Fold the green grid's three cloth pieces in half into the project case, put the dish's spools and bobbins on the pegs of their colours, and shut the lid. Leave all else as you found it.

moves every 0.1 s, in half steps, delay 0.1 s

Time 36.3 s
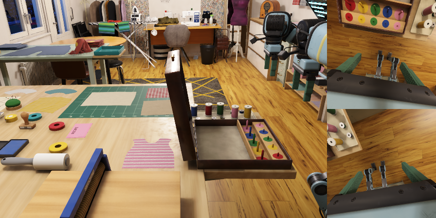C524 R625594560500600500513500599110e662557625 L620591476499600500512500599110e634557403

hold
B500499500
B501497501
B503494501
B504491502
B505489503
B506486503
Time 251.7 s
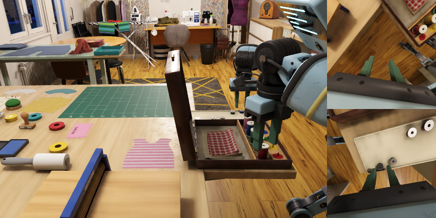C524 R588627534500600499400500506030e626584600 L562592394500600500588500548042e605569339

R504508500
R504510500
R503510498
R502510499
R500512500
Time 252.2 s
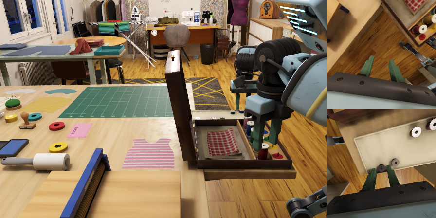C524 R589629534500600499400500506030e627585600 L562592394500600500588500548042e605569339

R500512500
R500510500
R500506500
R500504500
hold
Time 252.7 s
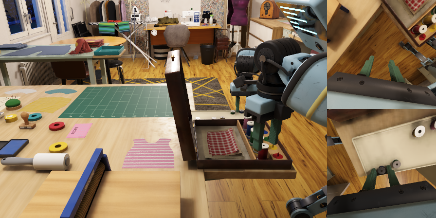C524 R589632534500600499400500506030e627586600 L562592394500600500588500548042e605569339

hold
hold
R500500500501500502497
hold
R500500500500500500497
hold
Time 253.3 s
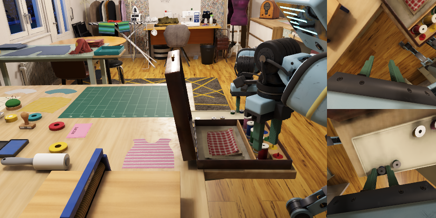C524 R589632534499600500400499506027e627586600 L562592394500600500588500548042e605569339

R500500500500500500497
hold
R500500500502500499497
hold
hold
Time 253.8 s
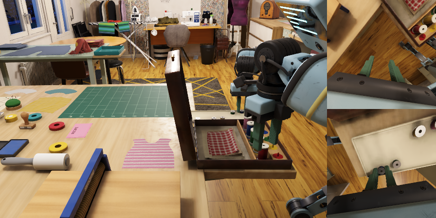C524 R589632534500600500400500506020e626586600 L562592394500600500588500548042e605569339

hold
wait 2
R500490500498502501500
R500478500498504501500
R501462502500508500500
R500450500500510500500
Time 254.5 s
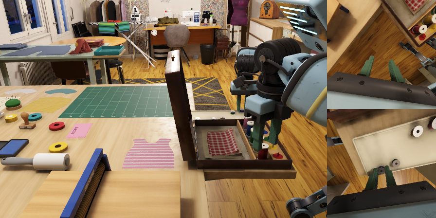C524 R589630534499600500400500508020e627585600 L562592394500600500588500548042e605569339

R499440494500512500500
R500434488500516500500e490464490
R502454476500524500500
R504480466500532500500
R503496457500534500500
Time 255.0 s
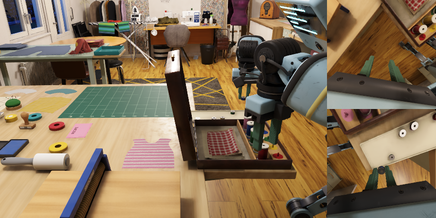C524 R589615531499600500403499523020e624578598 L562592394500600500588500548042e605569339

R503498452500536500500
R505500451500536500500
R505500451498534501500
R506500450498536501500
R506500450500536500500e469476465
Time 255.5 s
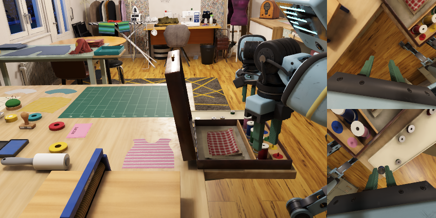C524 R590614518499600500416500554020e614574590 L562592394500600500588500548042e605569339

R504500450500536500500e471472466
R502500451498536501500
R505500451498534501500
R505500451500534500500
R505500451500536500500
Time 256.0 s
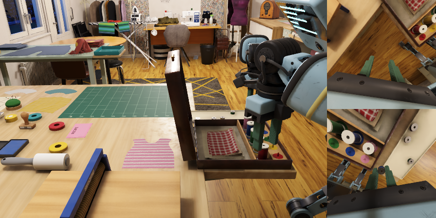C524 R592614505500600500439500579020e606567580 L562592394500600500588500548042e605569339

R505500451498536501500
R505500451498536501500
R505500451498536501500e482474457
R505500451500534500500
R505500451500534500500
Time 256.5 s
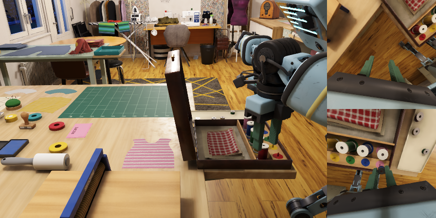C524 R593614491500600500469500595020e599561568 L562592394500600500588500548042e606569339

R503500452498536501500
R503504457498534501500
R503516468498528501500
R503528477500520500500
R501528490499510498500e494504490
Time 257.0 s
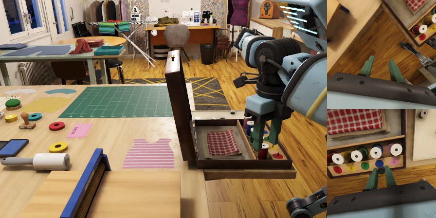C524 R594616479500600500502500600020e594558555 L562592394500600500588500548042e606569339

R501522497497506499500
R501512502
hold
R500502500
hold
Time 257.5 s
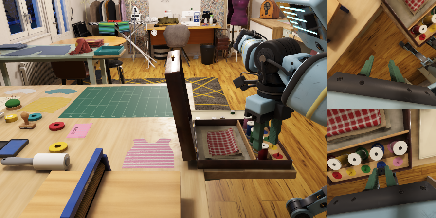C524 R594620478500600499507501600020e594558555 L562592394500600500588500548042e606569339

hold
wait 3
R500502500
R500504500
R500506500
R501508497
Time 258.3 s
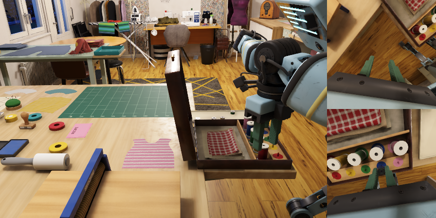C524 R594621478500600499506501600020e594559555 L562592394500600500588500548042e605569339

R501508497
R500506500
R500506500
R500508500
R500508500
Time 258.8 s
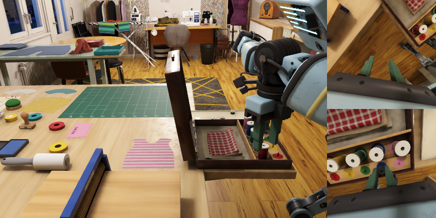C524 R594623478500600499506501600020e593560555 L562592394500600500588500548042e605569339

R500508500
R500508500
R500508500
R500508500
R500508500
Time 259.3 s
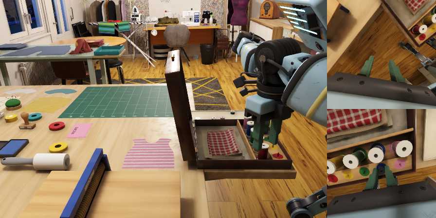C524 R594625478500600499506501600020e593561554 L562592394500600500588500548042e606569339

R500508500
R500508500
R500506500
R500500500
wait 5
R500500500500500500509
hold
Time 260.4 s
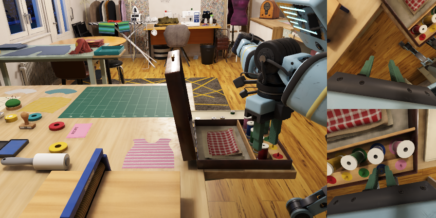C524 R594627478500600499506501600020e592562554 L562592394500600500588500548042e606569339

hold
hold
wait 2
R500490500
R500478500503498501500
R500464500
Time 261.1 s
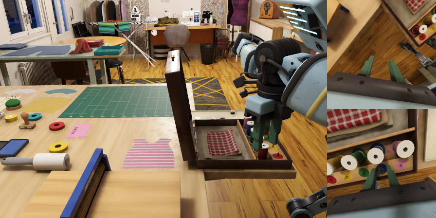C524 R594626478500600499506501600029e593561554 L562592394500600500588500548042e606569339

R501454502500494500500
R496454514500488500500
R492464526502480499500
R488480539502472499500
R487494546500468500500
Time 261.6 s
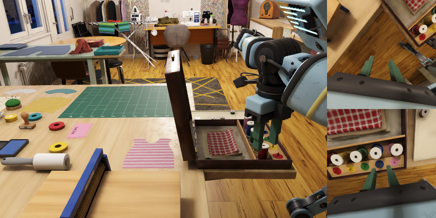C524 R594615481500600500497500600029e595558557 L562592394500600500588500548042e606569339

R487502549500466500500
R485504550502466499500
R485502550502466499500e520516544
R487502549502466499500
R487502549502466499500
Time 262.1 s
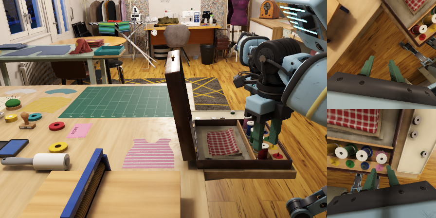C524 R590615494500600500465500594029e600563570 L562592394500600500588500548042e606569339

R485502550500466500500
R485502550500466500500
R486502552502466499500
R486502552502466499500
R485502550502466499500
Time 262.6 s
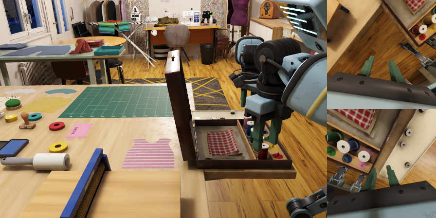C524 R586615508500600500436499577029e606570581 L562592394500600500588500548042e606569339

R485502550500466500500
R487502549499464498500
R487502549502466499500e528514528
R485502550502466499500e529510527
R486504547500466500500e527514524
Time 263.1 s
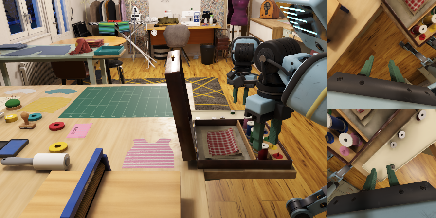C524 R582616522500600500415500552029e614575590 L562592394500600500588500548042e606569339

R488508544500466500500e525512520
R491518533502464499500e519514517
R494528522502466499500
R497532511500470500500
R499530503500476500500
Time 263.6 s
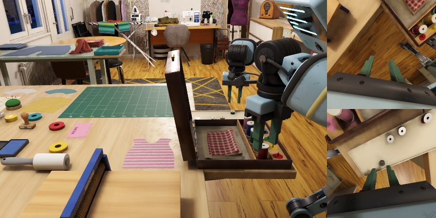C524 R579620532500600501402500522029e620579595 L562592394500600500588500548042e605569339

R502524499500482500500
R501518497500488500500
R500510500500494500500
hold
hold
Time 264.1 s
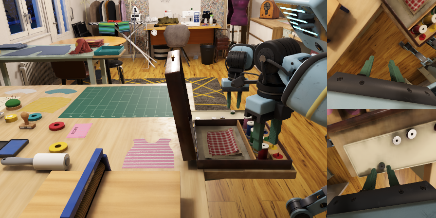C524 R579626533500600500400500506029e620582596 L562592394500600500588500548042e605569339

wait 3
R500502500
R499506498
R497508499
R498508501
R500508500
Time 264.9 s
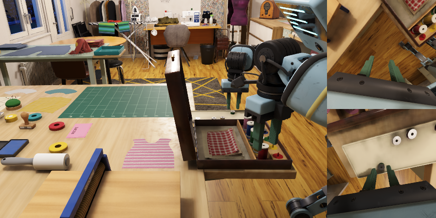C524 R578627533500600501400500506029e620583596 L562592394500600500588500548042e605569339

R500510500
R500510500
R500510500
R500508500
R500508500
